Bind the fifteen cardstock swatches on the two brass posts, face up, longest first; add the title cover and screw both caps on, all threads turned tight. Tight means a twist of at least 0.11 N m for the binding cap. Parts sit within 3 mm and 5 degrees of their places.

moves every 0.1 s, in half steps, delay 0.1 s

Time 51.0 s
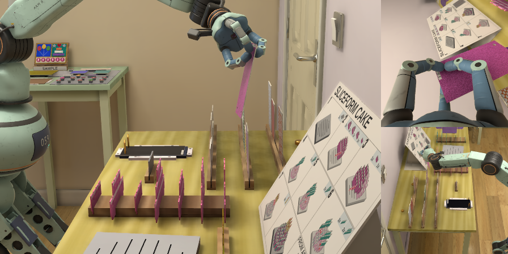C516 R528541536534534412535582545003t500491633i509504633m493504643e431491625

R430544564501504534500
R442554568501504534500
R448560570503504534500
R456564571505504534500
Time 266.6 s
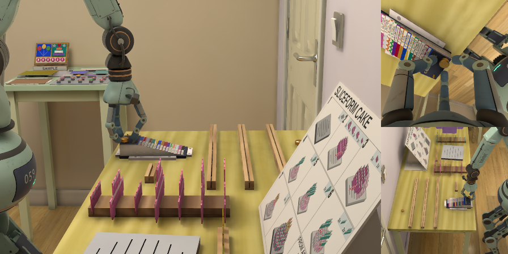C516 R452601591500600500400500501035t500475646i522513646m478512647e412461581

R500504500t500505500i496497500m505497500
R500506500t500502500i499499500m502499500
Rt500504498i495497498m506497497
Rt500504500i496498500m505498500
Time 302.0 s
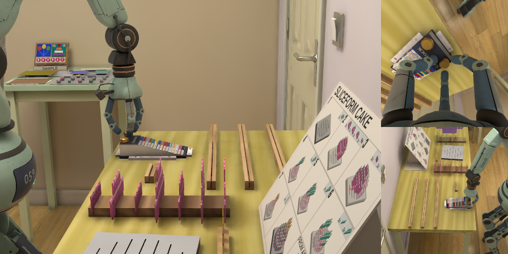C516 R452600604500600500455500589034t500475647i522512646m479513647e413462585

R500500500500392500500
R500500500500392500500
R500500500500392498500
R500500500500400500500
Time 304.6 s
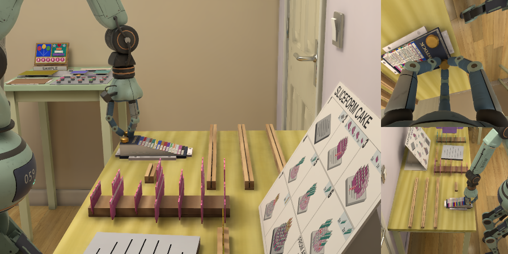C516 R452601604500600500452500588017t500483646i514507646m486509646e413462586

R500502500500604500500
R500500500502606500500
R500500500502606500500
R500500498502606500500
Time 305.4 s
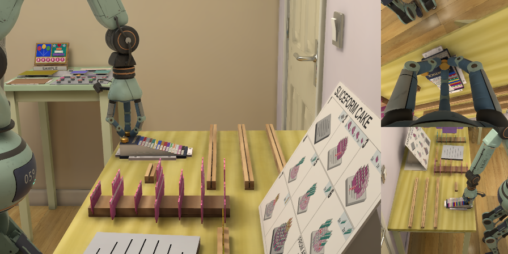C516 R452602604499600500588501547016t500484645i514507646m486509646e414463586

R500500498502604500500
R500500500502604500500
R500500500500604500500
R500500500500604500500i488496494m510491494
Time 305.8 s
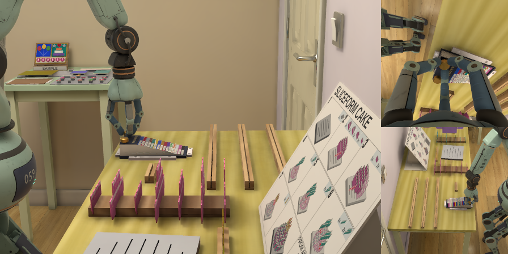C516 R453602604500600500595500469016t500484645i514507646m486509646e414462586

R500500500500604500500
R500498498500604500500
R498498498500606500500
R498500500500606500500
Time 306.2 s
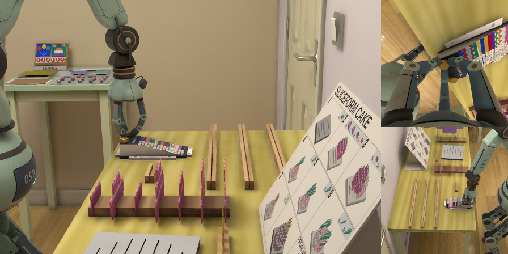C516 R453602604500600500546500411017t500484646i514508646m486508646e414462586

R498500500500604500500
R500500500500604500500
R500500500500606500500
R498500500500598500500
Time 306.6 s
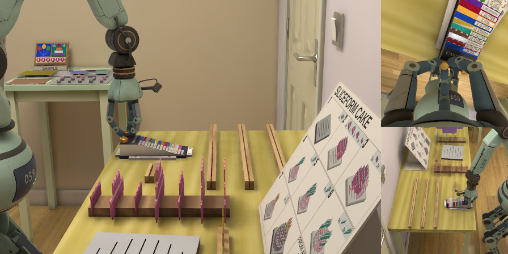C516 R453602604500600500468500405017t500484646i514508646m486508646e414463586

R498498500500560498500
R500498500500522500500
R500500500500504500500t500506497i490495495m508494495
Rt500505498i492496496m507495496
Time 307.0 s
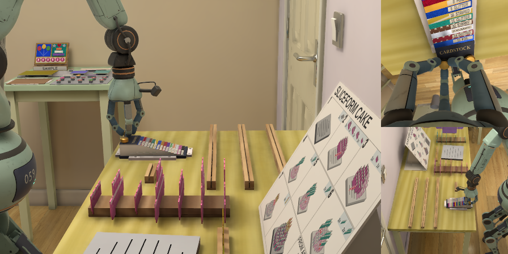C516 R452602604500600500429500430017t500483646i513508646m486508646e414462586

hold
Rt500504499i494497498m505496498
R500498500t500501499i498499499m502499499
R500496500t500499500i501501500m499500500
R500496500t500497500i502502500m497501500
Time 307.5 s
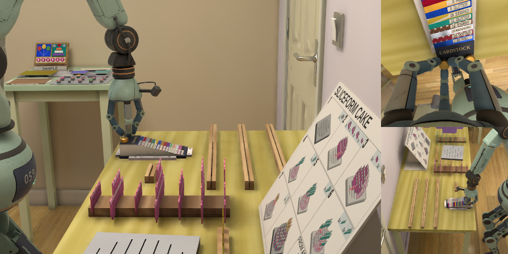C516 R452601604500600500429500430018t500482646i514508646m485508646e413462586

R500496500500492500500t500495500i504502500m496502500
R500496500500454500500t500494500i506503500m495503500
R500498500500414500500t500496500
R500500500500396500500
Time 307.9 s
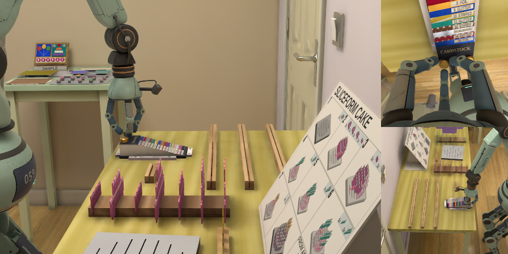C516 R452601604500600500440500420027t500477646i518511646m481510646e413462585

R500500500498394500500
R500500500498394500500m499501500
R500500500500392500500
R500502500500394500500
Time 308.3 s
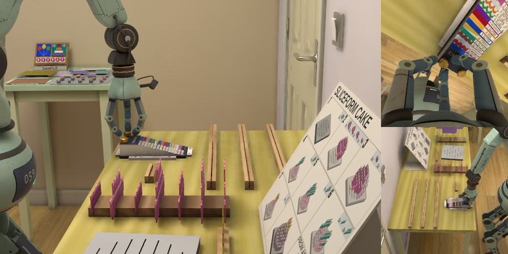C516 R452600604500600500515500401033t500475646i521512646m479512646e413462585

R500500500500394500500
R500500500500392500500
R500500500500392500500
R500500500498392500500
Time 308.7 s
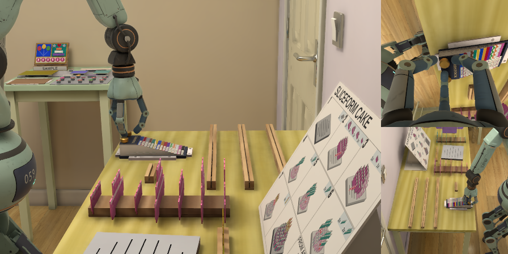C516 R453601604500600500582500443033t500475646i521512646m478513646e413462585

R500500500498390500500
R500500500500392500500
R500500500500392500500
R500500500500394500500
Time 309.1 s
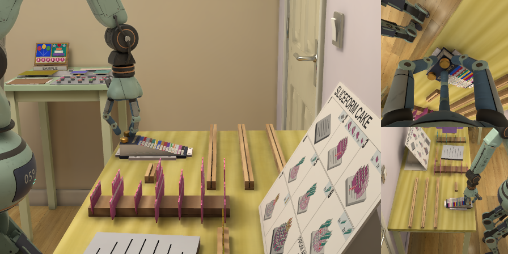C516 R452601604500600500598500520033t500475646i521512646m478513646e413462585

R500500500500392500500
R500500500498392500500
R500500500498392500500
R500500500500394500500
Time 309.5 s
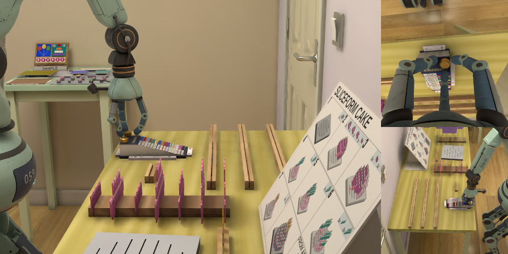C516 R452601604500600500552500585033t500475646i521512646m478513646e413462585

R500500500500394500500
R500500500500394500500
R500500500500392500500
R500500500500392498500
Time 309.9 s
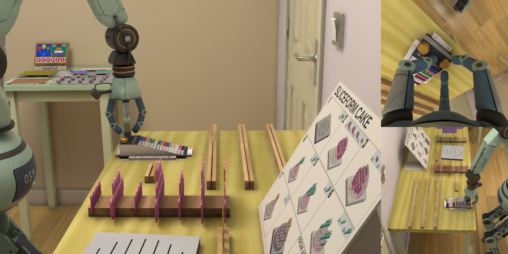C516 R452601604499600500475500597033t500475646i521512646m478513646e413462585

R500500500500394498500
R500500500498392500500
R500500500498392500500
R500500500500392500500
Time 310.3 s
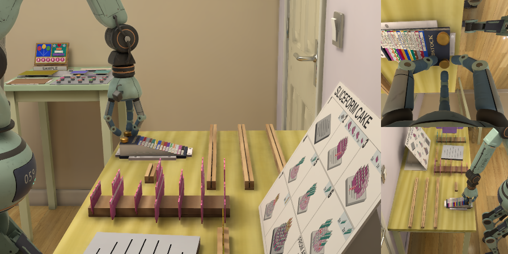C516 R452601604500600500412500548033t500475646i521512646m478513646e413462585

R500500500500402500500
R500500500500436500500
hold
hold
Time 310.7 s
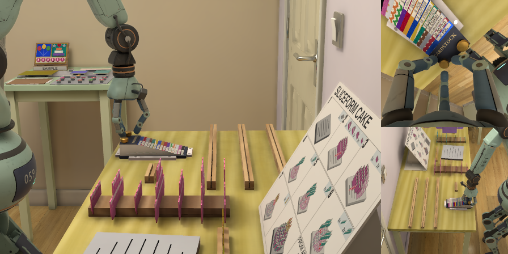C516 R452601604500600500401500483033t500475646i521512646m478513646e413462585

hold
Rt500510500i492495500m509495500
R500502500t500502500i496498499m504498499
Rt500502500i497498500m503498500
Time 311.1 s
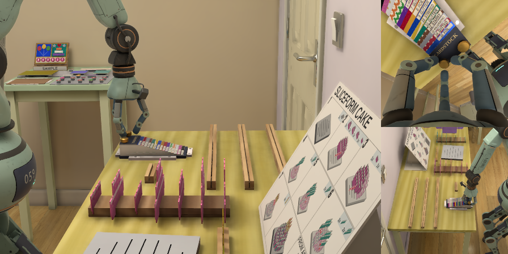C516 R452601604500600500402500482025t500480646i518510647m482511647e413462585

Rt500502500i498499500m502499500
Rt500505499i496497499m505497499
R500500500500506500500t500503500i497498500m503498500
R500500500500542500500i498499499m502499499
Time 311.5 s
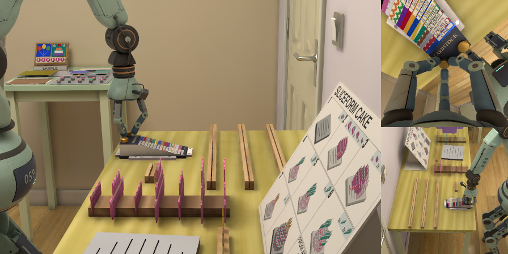C516 R452601604500600500402500483019t500482646i515509646m485509646e413462586

R500500500500578500500t500504498i494497497m506496497
R500502500500574500500t500508496i489495494m510493494
R500504500500558500500t500509496i489495495m510492494
R500504500500570500500i490495495
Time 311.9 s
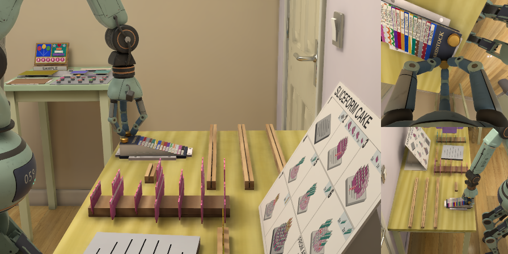C516 R452601604500600500404500529017t500483646i514508645m486509646e413462586

R500504500500590500500t500507497
R500502500500602500500
R500502500500606500500
R500502500500606500500
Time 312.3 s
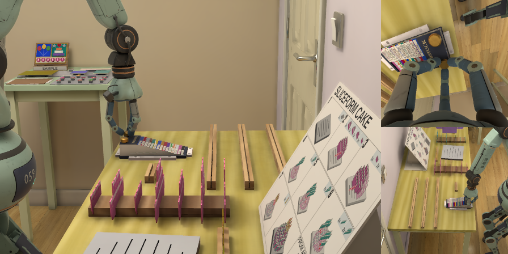C516 R452601604500600500444500583017t500483646i513508645m486509646e413462586

R500504500502604500500
R500504498502604500500
R500502498500604502500
R500502498500606502500
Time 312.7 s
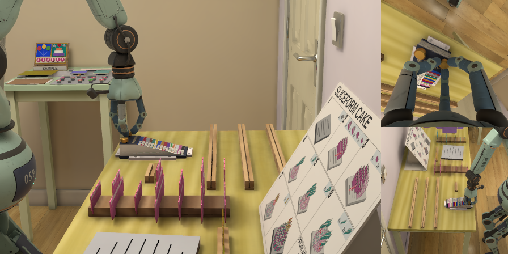C516 R452601604500600500520500598017t500483646i513508645m486509645e413462586

R500504498500604500500m508491495
R500502498500604500500
R500502498500606500500
R500504498502606500500
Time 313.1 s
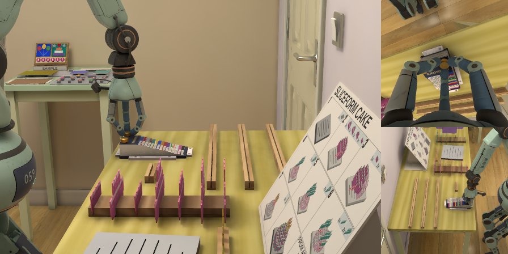C516 R453601604500600500584500555016t500483646i514508645m486508645e413462586

R498504498502606500500
R498502498500604500500
R498504500500604502500
R498504500500604502500
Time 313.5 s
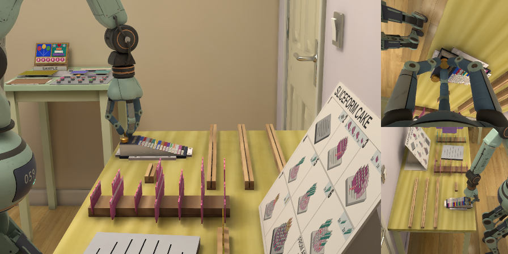C516 R453601604500600500598500479016t500483645i514507645m486507645e413462586

R498504498500606500500
R498504500500606500500
R498504500502606500500
R498504500502606500500
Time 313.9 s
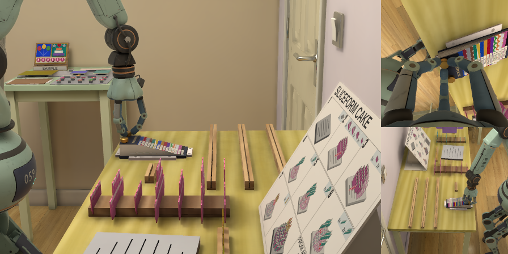C516 R453601604500600500553500415016t500484645i514507645m486507645e413462586

R498504500500606500500
R498504500500604502500
R500504500500604502500t500507497i491496496m509494496
R500504500500604500500t500505498i493497497m507496497
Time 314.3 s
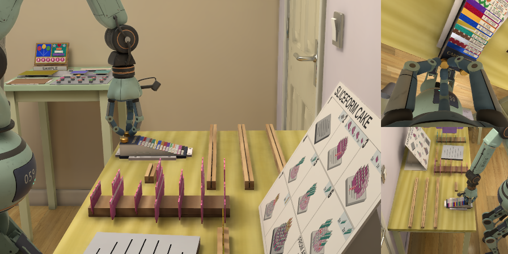C516 R453601604500600500477500403016t500484645i514507645m486507645e413462586

R498504500500598500500t500503499i496499499m504498499
R498504500500560500500
R500504500500522500500
Rt500504498i494498497m505496497
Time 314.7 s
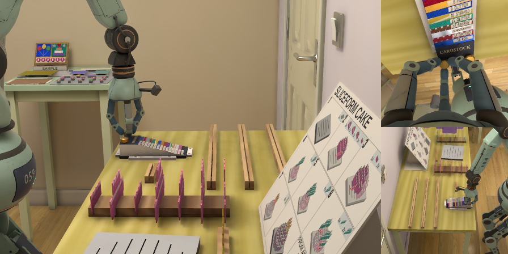C516 R452601604500600500429500430017t500483646i514508646m485508646e413462586

Rt500505498i493498497m506495497
Rt500504498i494498497m505496497
R500502500t500501499i498499499m502499499
R500500500t500499500i501501500m499501500
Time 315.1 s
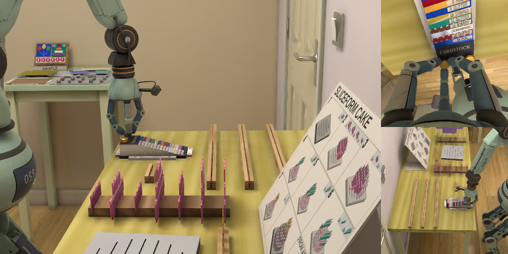C516 R453601604500600500428500430017t500483645i514508646m485508646e413462586

R500498500t500497500i503502500m497502500
R498498500500492500500t500495500i505503500m495503500
R498498500500456500500t500493501i506504501m494503501
R500500500500414500500t500495501
R500500500498396500500
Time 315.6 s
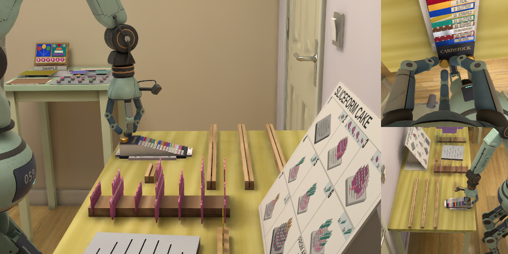C516 R452601604500600500439500421028t500478646i519511646m481511646e413462585

R500500500498394500500
R500500500500392500500
R500500500500392500500
R500500500500392500500
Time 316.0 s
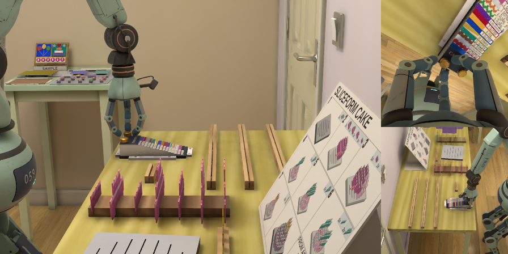C516 R452601604500600500514500401033t500476646i521512647m479512647e413462586

R500500500500392500500
R500500500500394500500
R500500500498392500500
R500500500498392500500
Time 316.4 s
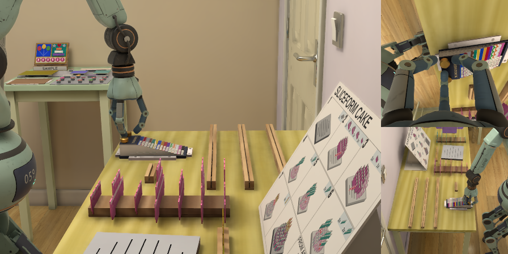C516 R452601604500600500581500442033t500475646i521512647m478512647e413462585

R500500500500392500500
R500500500500394500500
R500500500500392500500
R500500500498392500500
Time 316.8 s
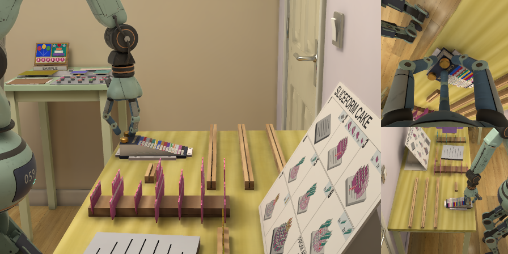C516 R452601604500600500598500519033t500475646i521512647m478512647e413462585

R500500500498392500500
R500500500500394500500
R500500500500394500500
R500500500498394500500
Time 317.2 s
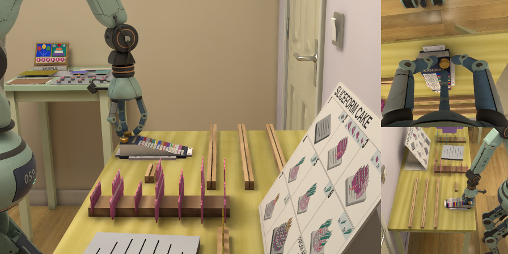C516 R452601604500600500553500585033t500475646i521512647m478512647e413462585

R500500500498390500500
R500500500500392500500
R502500500500394500500
R500500500500392500500
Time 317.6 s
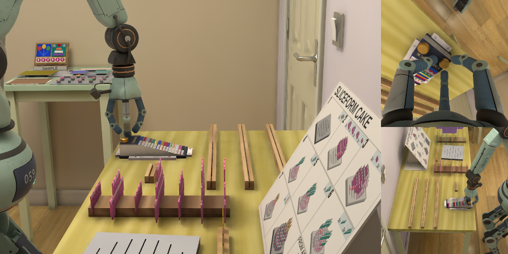C516 R452601604500600500475500597033t500475646i521512647m478512647e413462585

R500500500500394500500
R500500500500392500500
R500500500500392498500
R500500500500390498500
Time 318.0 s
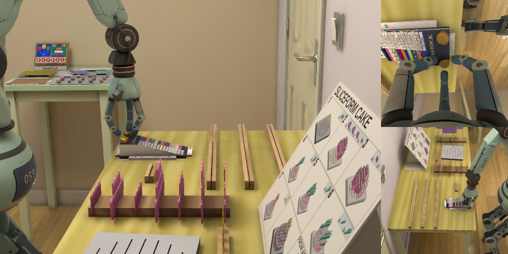C516 R452601604499600500413499549033t500475646i521512647m478512647e413462585

R500500500498400500500
R500500500498438500500
R500500500500480500500
hold
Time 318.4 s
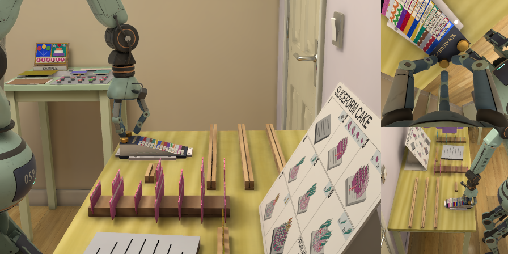C516 R452601604500600499401500483033t500475646i521512647m478512647e413462586

hold
R500504500500500500500t500505500i496498500m505498500
R500506500t500509500
Rt500504500i496497500m505497500
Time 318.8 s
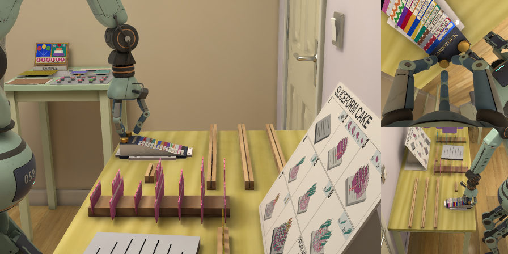C516 R452601604500600500402500482032t500476646i521512647m479512647e413462586

Rt500505500i496497500m505497500
Rt500499500i496497500m504497500
R500500500500508500500t500501499i498499499m502499499
R500500500500544500500t500504498i495498497m505497497
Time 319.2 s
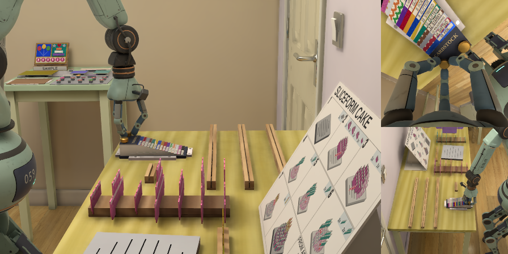C516 R452601604500600500402500482020t500482647i516509647m485509647e413462586

R500500500500578500500t500508497i493496496m508495495
R500502500500574500500t500506498i495497497m506496496
R500504500500556500500t500506498i494497497m507495496
R500502498500568500500
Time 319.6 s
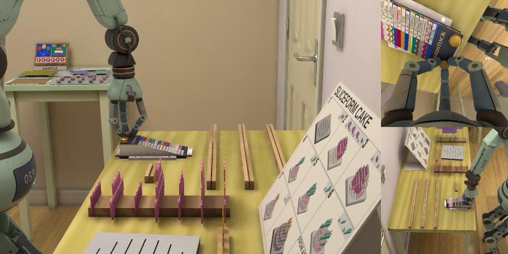C516 R452601604500600500403500525018t500483646i515508646m486509646e414462586

R500500498502592500500m506494497
R500500500502602500500t500506497i493497497m507493496
R500500500500606500500t500507497i492496497m508492496
R500500500500606500500i491495496m509492495
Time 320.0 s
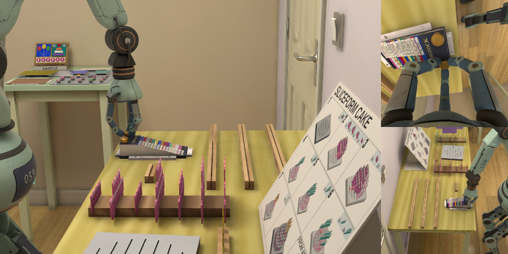C516 R452602604500600500436500577017t500483646i515508645m486509646e414462586

R500500500500606500500t500508496i491495495m510492494
R500500498502606500500
R500500500502606500500
R500500500500606500500
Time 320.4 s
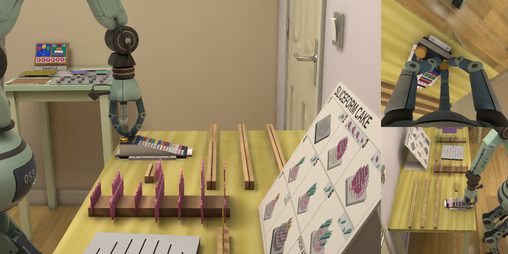C516 R452602604500600500510500600017t500484646i514508645m486509646e414462586

R500500500500604502500
R500500500502602500500
R500500500502606500500
R500500500500606500500
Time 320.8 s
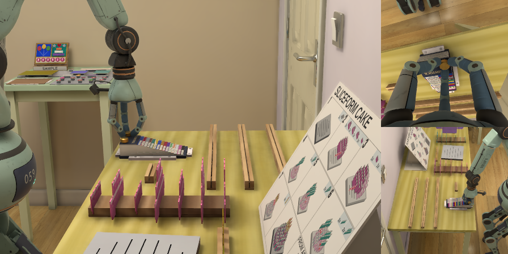C516 R452602604500600500577500563017t500484646i514508645m486509646e414463586

R500500500500604500500
R500500500500606500500m509491495
R500500498502604500500
R500498500502604500500
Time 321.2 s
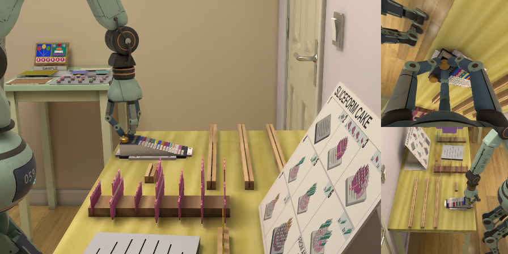C516 R452602604500600500599500489017t500484646i515508645m486509646e414463586

R500498500500604500500
R500500500500604500500
R500500500500604500500
R498500500500604500500
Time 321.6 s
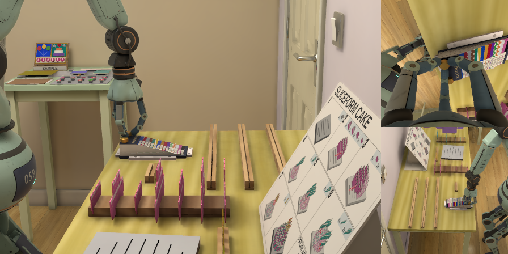C516 R453602604500600500562500422017t500484646i514508645m486508646e414463586

R498500500500604500500
R500498500500606500500
R500498500500606500500i490497496m509491494
R500500500500604500500
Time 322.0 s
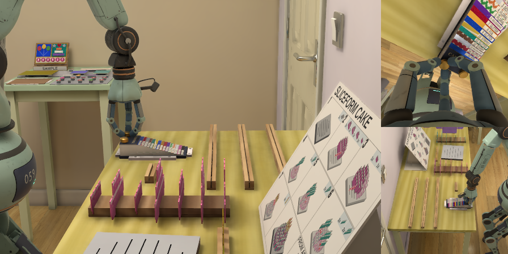C516 R453602604500600500488500401017t500484646i515508645m486508646e414463586

R500500500500598500500
R500500500500562500500
R498498500500522500500
Rt500507497i494497497m508493495
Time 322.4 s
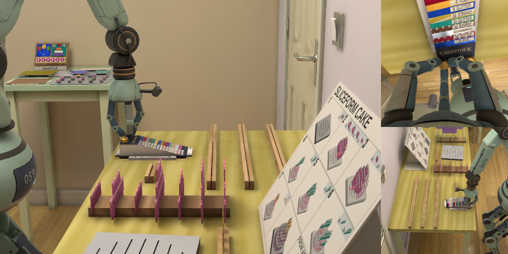C516 R453602604500600500430500428017t500484646i514508645m486508646e414463586

Rt500505498i495498498m506494496
Rt500504498i496498498m505495497
R500498500t500502499i498500499m502498499
R500496500t500499500i500501500m499501500
R500496500t500497500i502502500m497502500
R500496500500492500500t500496500i504503500m496502500
